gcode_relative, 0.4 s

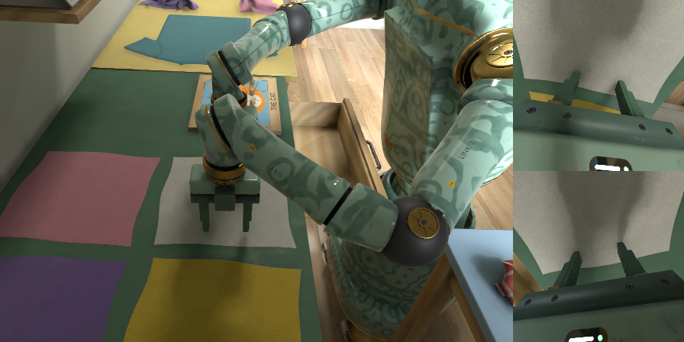R 565 112 789, 1 0 -100, 100 -5 1, 60. L 572 295 786, -1 1 -100, -100 4 1, 60. Base. Camera 577 760 1307, -9 -76 -65, -100 7 5

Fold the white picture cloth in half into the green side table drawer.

T1 G91 G1 X-0.6 Y-1.4 Z-11.7
T2 G91 G1 X3.4 Y-1.4 Z-8.6 A0.0 B0.1 C-0.5 S60.1
